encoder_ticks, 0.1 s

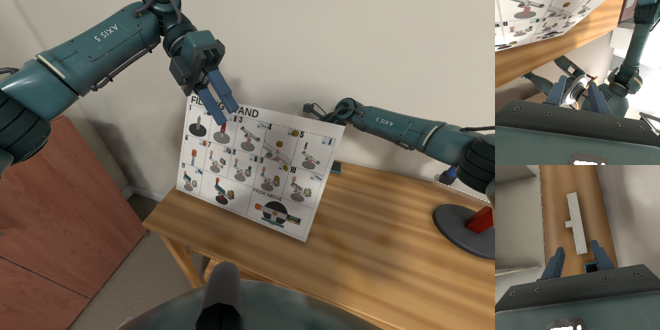R joints 79 42 -90 63 -67 57 -54, 624 -231 62, 25 50 -83, 90 -43 1, 50. L joints 94 15 -71 62 -46 106 13, 444 1 317, -58 -47 -67, -51 -43 74, 42. Torso joints 357. Base. Head -6 43. Camera 112 -8 490, 73 -7 -68, -10 -100 0
2950,2528,1027,2762,1288,2694,1432,50,3117,2217,1237,2749,1527,3253,2191,42,357,0,0,2048,1984,2537

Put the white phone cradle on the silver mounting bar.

2945,2527,1027,2762,1287,2684,1440,50,3117,2217,1237,2749,1527,3253,2191,42,357,0,0,2048,1985,2537
